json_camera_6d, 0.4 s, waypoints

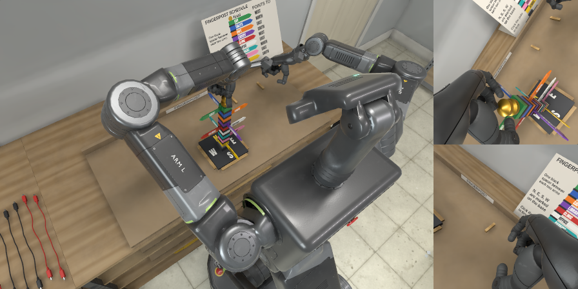R 228 -263 1144, -19 72 67, -82 -49 30, 25, tips 16 19 106, 16 75 108, 6 43 74, -10 40 66, -21 39 60. L 27 -142 906, -2 72 70, 26 68 -69, 23, tips 17 -20 107, 16 -73 107, 7 -43 74, -10 -40 66, -21 -39 60. Base. Camera 1004, 1 -53 -85
{"right": {"position": [0.228, -0.263, 1.144], "rotation": [-0.545, 0.491, -0.680, -0.818, -0.491, 0.301], "gripper": 0.025, "thumb": [0.016, 0.019, 0.106], "index": [0.016, 0.075, 0.108], "middle": [0.006, 0.043, 0.074], "ring": [-0.010, 0.040, 0.066], "little": [-0.021, 0.039, 0.060]}, "left": {"position": [0.027, -0.142, 0.906], "rotation": [0.967, -0.168, 0.194, 0.256, 0.675, -0.692], "gripper": 0.023, "thumb": [0.017, -0.020, 0.107], "index": [0.016, -0.073, 0.107], "middle": [0.007, -0.043, 0.074], "ring": [-0.010, -0.040, 0.066], "little": [-0.021, -0.039, 0.060]}, "base": [0.000, 0.000, 0.000]}

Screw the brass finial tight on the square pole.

{"right": {"position": [0.227, -0.263, 1.144], "rotation": [-0.545, 0.492, -0.679, -0.818, -0.491, 0.300], "gripper": 0.026, "thumb": [0.016, 0.018, 0.106], "index": [0.016, 0.075, 0.108], "middle": [0.006, 0.043, 0.073], "ring": [-0.010, 0.040, 0.066], "little": [-0.021, 0.039, 0.059]}, "left": {"position": [0.030, -0.142, 0.906], "rotation": [0.400, -0.736, 0.547, 0.899, 0.200, -0.388], "gripper": 0.023, "thumb": [0.016, -0.020, 0.107], "index": [0.016, -0.073, 0.108], "middle": [0.007, -0.044, 0.074], "ring": [-0.010, -0.040, 0.066], "little": [-0.021, -0.039, 0.060]}, "base": [0.000, 0.000, 0.000]}
